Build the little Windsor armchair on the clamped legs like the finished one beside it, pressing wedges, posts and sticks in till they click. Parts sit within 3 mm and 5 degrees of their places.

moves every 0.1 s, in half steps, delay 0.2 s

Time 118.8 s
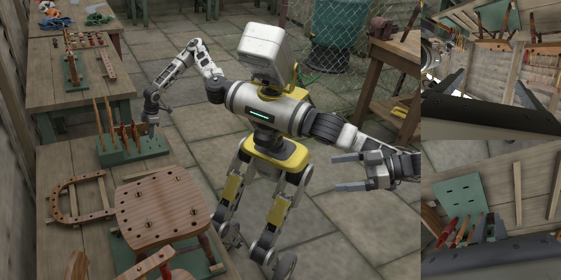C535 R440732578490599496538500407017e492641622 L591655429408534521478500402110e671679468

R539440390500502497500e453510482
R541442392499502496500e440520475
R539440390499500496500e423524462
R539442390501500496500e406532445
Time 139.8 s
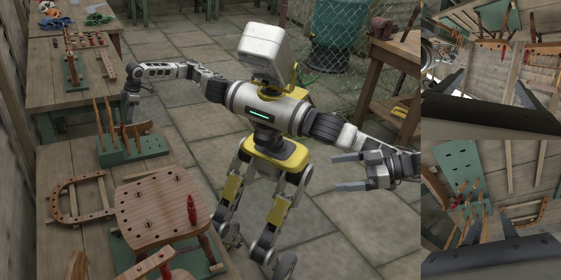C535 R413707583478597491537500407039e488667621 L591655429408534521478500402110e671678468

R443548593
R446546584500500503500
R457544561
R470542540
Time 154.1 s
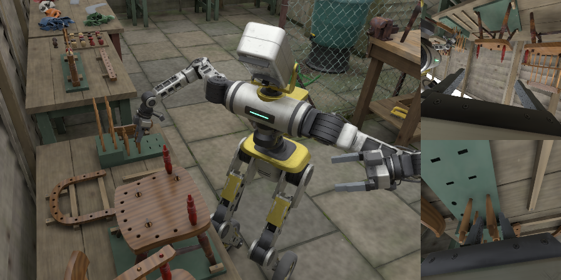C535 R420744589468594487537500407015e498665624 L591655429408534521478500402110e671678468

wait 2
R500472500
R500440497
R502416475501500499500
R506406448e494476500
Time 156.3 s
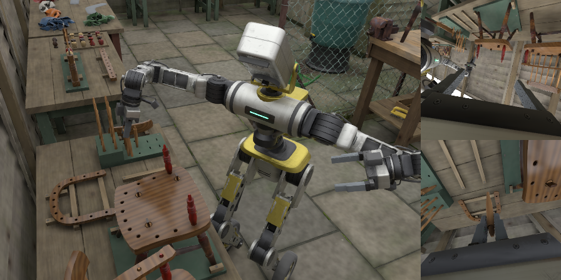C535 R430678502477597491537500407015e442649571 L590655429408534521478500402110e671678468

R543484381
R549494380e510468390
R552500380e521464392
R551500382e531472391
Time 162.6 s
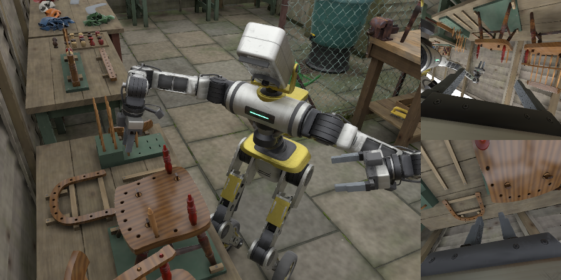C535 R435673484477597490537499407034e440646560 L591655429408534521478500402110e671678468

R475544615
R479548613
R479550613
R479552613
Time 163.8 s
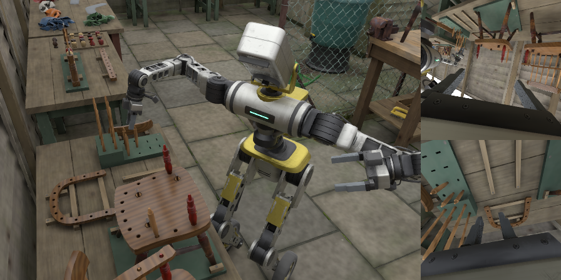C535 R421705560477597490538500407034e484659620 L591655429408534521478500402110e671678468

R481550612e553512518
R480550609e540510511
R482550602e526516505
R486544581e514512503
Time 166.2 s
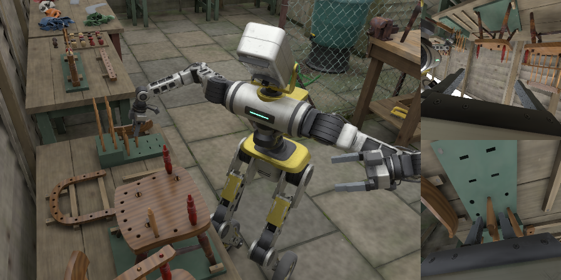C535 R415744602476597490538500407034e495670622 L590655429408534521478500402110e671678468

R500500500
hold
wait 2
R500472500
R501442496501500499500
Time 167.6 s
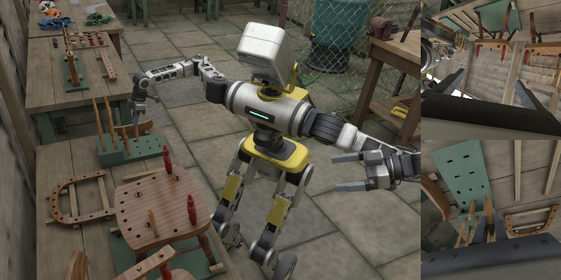C535 R422715577478597492537501407015e492660623 L590655429408534521478500402110e671678468

R532440392500500497500e426492464
R534440393500500497500e419488457
R531440393500500497500e410486441
R532440392501500496500e404486429
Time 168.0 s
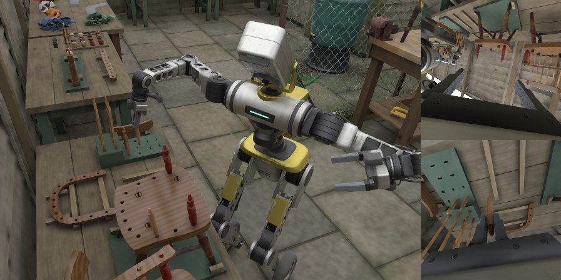C535 R429701553480598492537500407015e476658616 L590655429408534521478500402110e671678468

R532438392e407480415
R534442393501500496500
R531440393
R532442392500500497500
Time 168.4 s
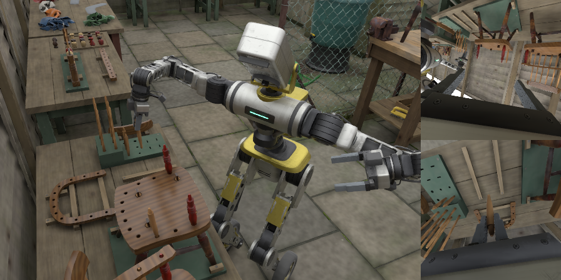C535 R435688529482598493537501407015e455654598 L590655429408534521478500402110e671678468

R536446391500500497500
R538454389500500497500e461462376
R541466386
R545476385499500499500e490458381
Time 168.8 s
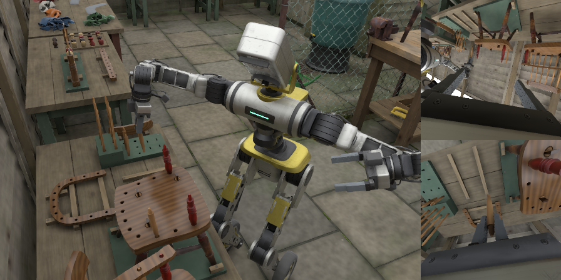C535 R442675505485599494537500407015e442647571 L590655429408534521478500402110e671678468

R549490383e502454385
R551496382e514452391
R551500382e522464388
R549502383e531478388
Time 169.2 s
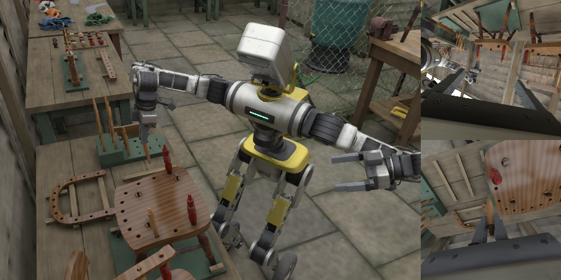C535 R452671479486599495537501407015e441638545 L590655429408534521478500402110e671678468

R549504383e539488388
R549504383e551490390
R551504382e562490393
R549504383
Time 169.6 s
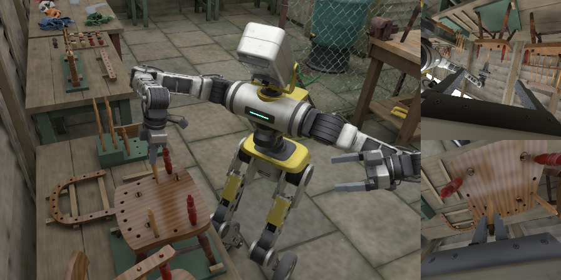C535 R462671453486599495537500407015e450634520 L590655429408534521478500402110e671678468

R546506389
R544510400
R531526427
R519540457
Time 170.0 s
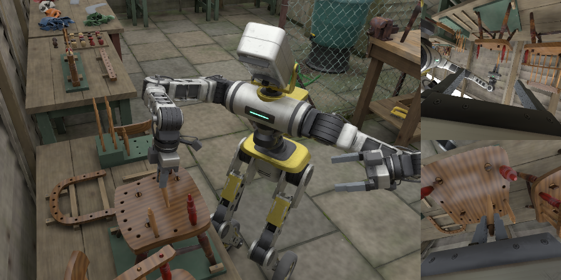C535 R472672428486599495537500407015e467633498 L590655429408534521478500402110e671678468

R507536482
R503524494500498500500
R501514501
R500508500
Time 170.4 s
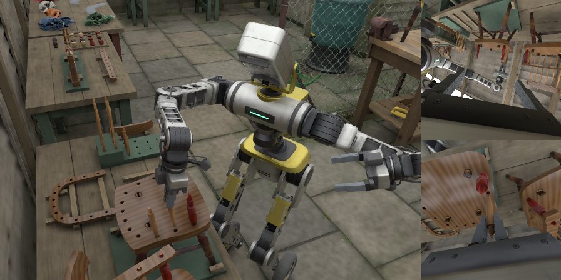C535 R476679420485599494537500407015e471637493 L590655429408534521478500402110e671678468

hold
R500500500
hold
hold
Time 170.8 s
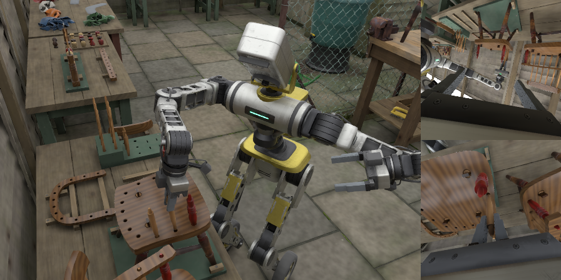C535 R476680420485599494537500407015e471638493 L591655429408534521478500402110e671678468

R500508503
R500518506
R501524504
R501526501e494506503
R501526501
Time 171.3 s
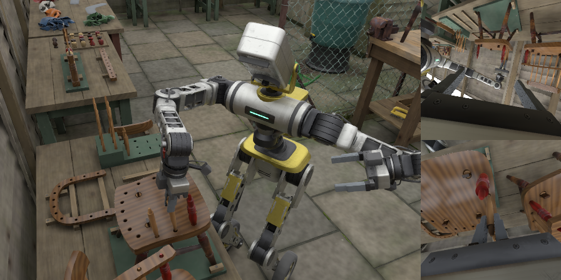C535 R477684421485599494538500407015e469640494 L590655429408534521478500402110e671678468

R503528503
R503530503500500500500
R501532501
R503532500
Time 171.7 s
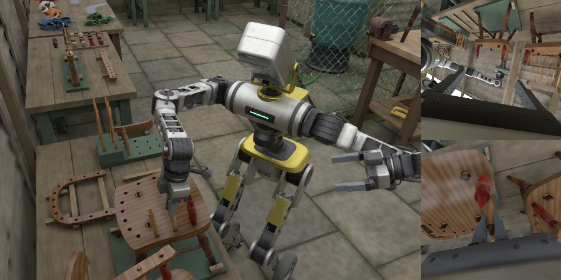C535 R477687421485599493537499407015e468641494 L591655429408534521478500402110e671678468

hold
R500514500
R499498499
R499494499
hold
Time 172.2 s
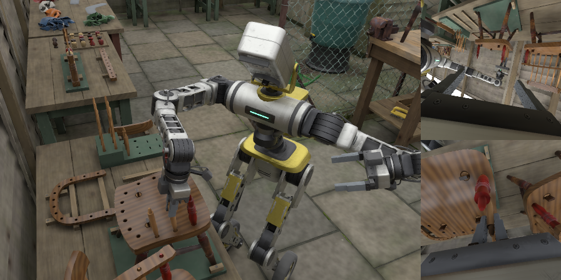C535 R477688421485599493537499407015e468641494 L591655429408534521478500402110e671678468

hold
hold
R500500500
hold
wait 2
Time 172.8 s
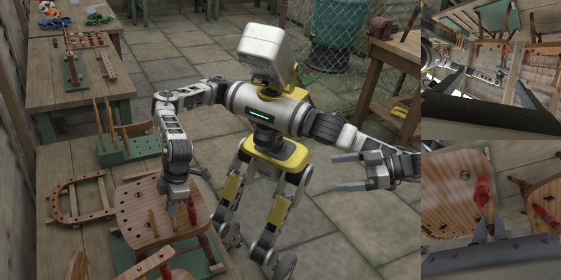C535 R477688421485599494537500407015e468641494 L590655429408534521478500402110e671678468

R500500500500500500519
hold
hold
hold
R500498500
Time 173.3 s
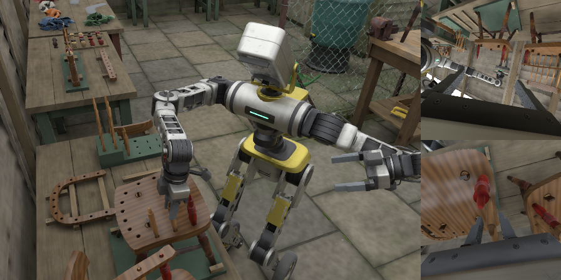C535 R477688421485599494537500407034e468641494 L590655429408534521478500402110e671678468

R499476501
R496446501
R486430514
R475430537
R463452570499500501500
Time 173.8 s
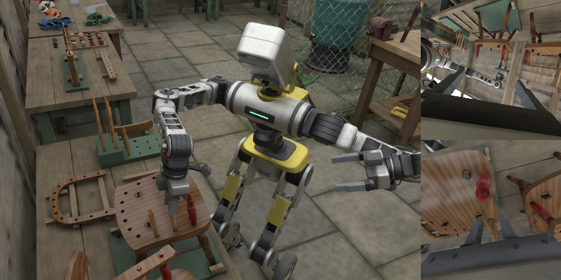C535 R476680421485599494538500407034e469637495 L591655429408534521478500402110e671678468

R455480598e419488586
R449496613e417496603
R448500617501502501500
R448500617
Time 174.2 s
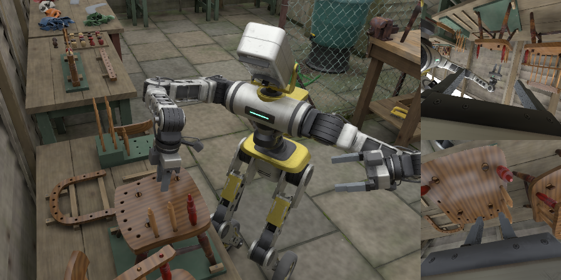C535 R468671439484599493538499407034e454633513 L590655429408534521478500402110e671678468

R448500617501500501500
R449498615
R451498617e471514616
R449504618501500501500e481518621
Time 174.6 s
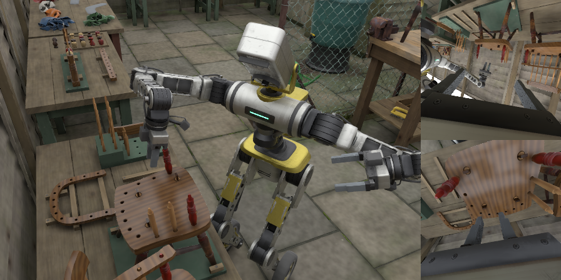C535 R457671464483598493537499407034e443637537 L590655429408534521478500402110e671678468

R448510617e491526622
R449522613500500500500
R451534611501500501500
R451544608500500503500
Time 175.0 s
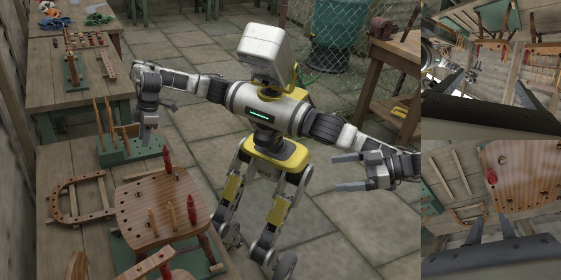C535 R447672490482598492537499407034e441642564 L591655429408534521478500402110e671678468

R452552604
R455558601501500501500
R455560601501500501500
R455560601500500503500
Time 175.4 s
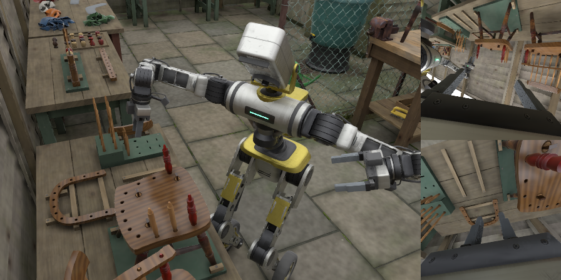C535 R437682514481598492537499407034e449653590 L591655429408534521478500402110e671678468

R455560601e572532584
R455558601500500503500e573530571
R455558601
R455560601500500503500
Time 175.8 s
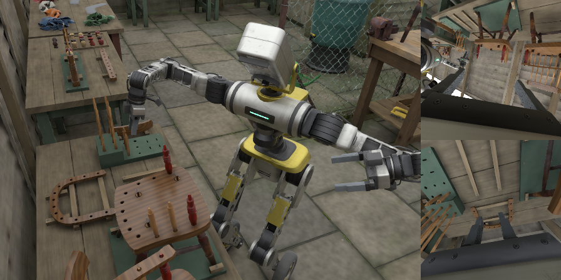C535 R428696537480598491538500407034e466660609 L591655429408534521478500402110e671678468

R453560603500502503500
R455558601500500503500e557516533
R455558601500500503500e544514523
R456556594500500503500e534510516
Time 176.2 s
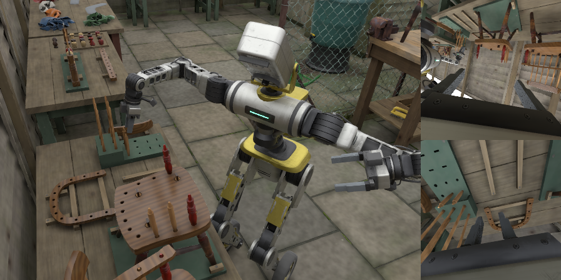C535 R418709559478597491537500407034e480663618 L591655429408534521478500402110e671678468

R460554587500500503500e524512510
R470550568
R480546547
R489534523
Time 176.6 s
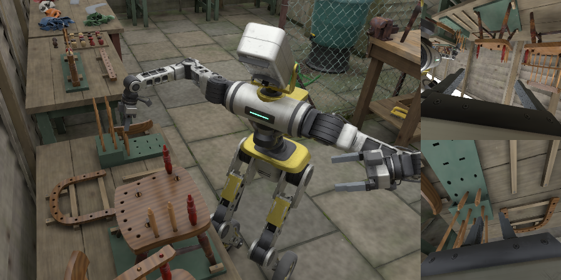C535 R409722580476597490537500407034e486665620 L591655429408534521478500402110e671678468

R496524507
R499514501
R500506500
R500502500
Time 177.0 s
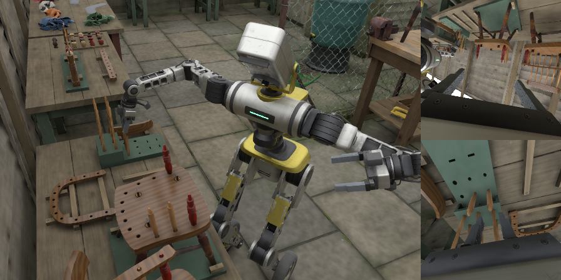C535 R407729585476597490537500407034e485666620 L591655429408534521478500402110e671678468

hold
hold
R501524499
R501546499499500501500
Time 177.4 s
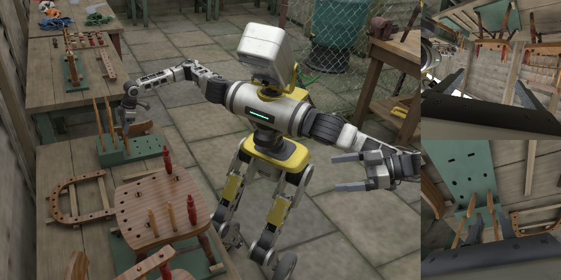C535 R407729585476597491537500407034e485666620 L591655429408534521478500402110e671678468

R500556500e496514496
R500554500e494516494
R500540497
R501524499
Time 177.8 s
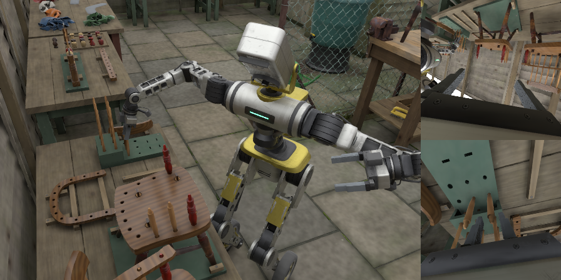C535 R408740584476596490537500407034e484668619 L591655429408534521478500402110e671678468

R500514500
R500508500
hold
R500500500
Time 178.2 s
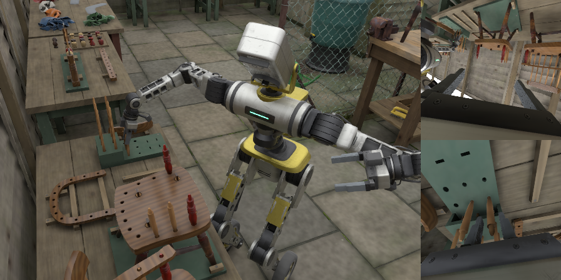C535 R408744584475596490537500407034e483668618 L590655429408534521478500402110e671678468

R500500500500500500466
R500500500
hold
hold
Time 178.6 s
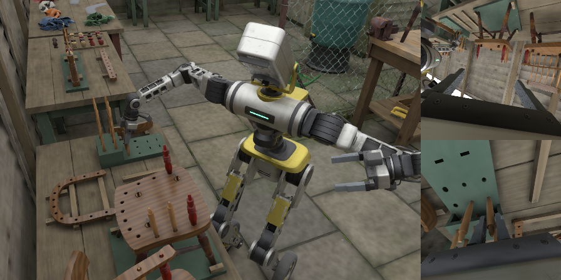C535 R408744584475596490537500407015e483668618 L590655429408534521478500402110e671678468

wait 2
R500474500
R500444497
R505420480501500499500e504488504
R512408459e499488501
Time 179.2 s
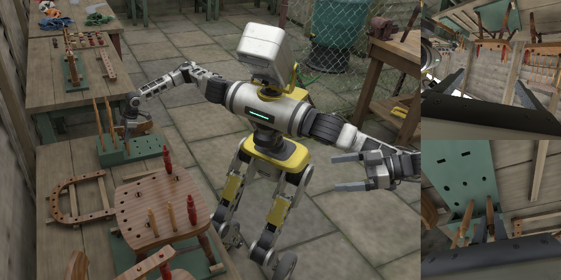C535 R408738584475596490537500407015e484667619 L590655429408534521478500402110e671678468

R520416430500500497500e487488496
R525430408501500496500e469490486
R527438398
R528438396501500496500
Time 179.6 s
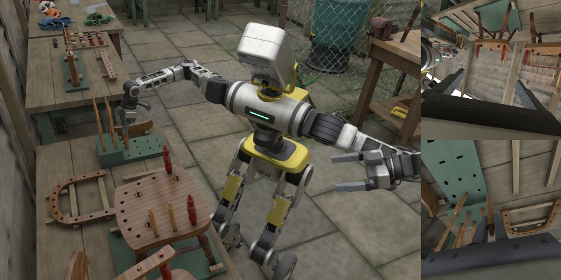C535 R411720570477597491537500407015e481664618 L591655429408534521478500402110e671678468

R530438398
R528440399500500497500
R528440399500500497500
R528438399501500496500
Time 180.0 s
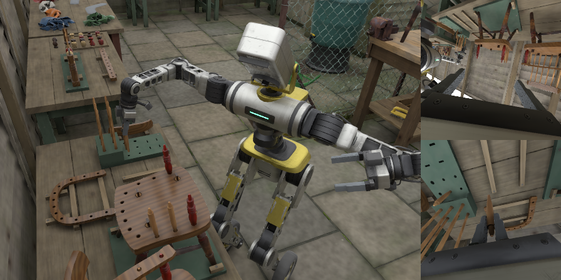C535 R417707547479598492537500407015e469661611 L590655429408534521478500402110e671678468

R530438398501500496500
R528438396501500496500
R527438398
R528440399500500497500
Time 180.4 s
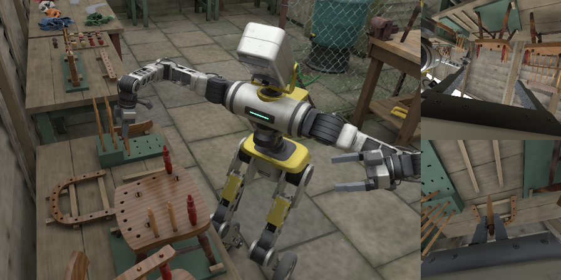C535 R423693524482598494537501407015e453655595 L590655429408534521478500402110e671678468

R531442399500500497500e459458402
R531444396500500497500e467454399
R534452393500500497500e477456394
R538468392500498497500e486464394
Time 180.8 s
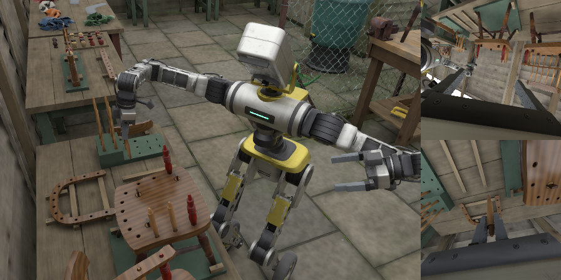C535 R429679502484599494537500407015e443646574 L590655429408534521478500402110e671678468

R539484396e494472402
R540500407e501478412
R531518433
R521530459
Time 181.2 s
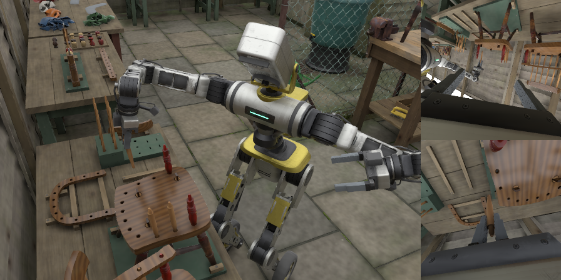C535 R437675479485599495537500407015e441639551 L590655429408534521478500402110e671678468

R510528481
R506520494
R503512500
R500506500
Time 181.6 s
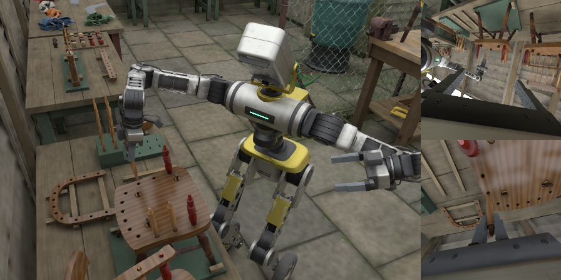C535 R440681473485599494537500407015e440641547 L590655429408534521478500402110e671678468

hold
hold
hold
R500510503
R501520504
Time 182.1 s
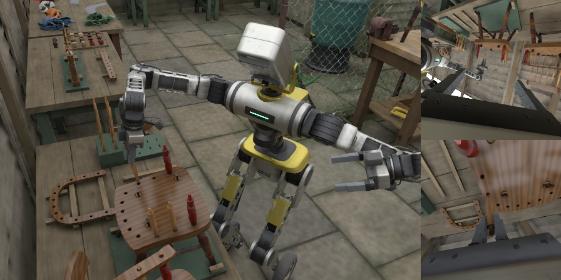C535 R440682473485599494538500407015e440641547 L591655429408534521478500402110e671678468

R501524504
R503526503501502499500
R503528503
R503530503
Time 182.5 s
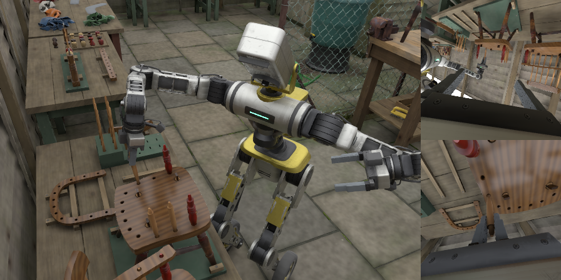C535 R440686474485599494537500407015e440643548 L590655429408534521478500402110e671678468

R503530503
R504534501
R501534501
R503532503
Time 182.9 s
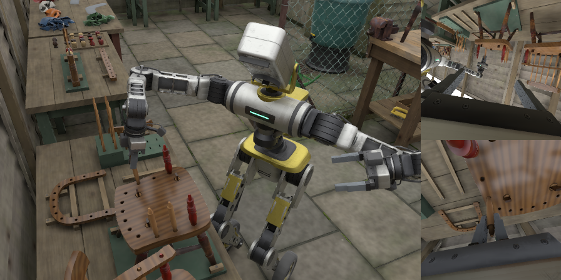C535 R441689474485599494537500407015e440644548 L591655429408534521478500402110e671678468

R501516501
R499500501
R500496500
hold
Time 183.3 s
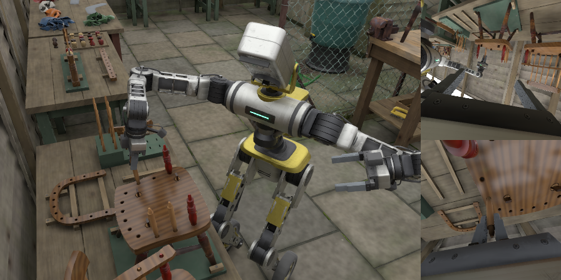C535 R441690474485599494537500407015e440644548 L591655429408534521478500402110e671678468

R501494501
hold
R500500500500500500500
hold
hold
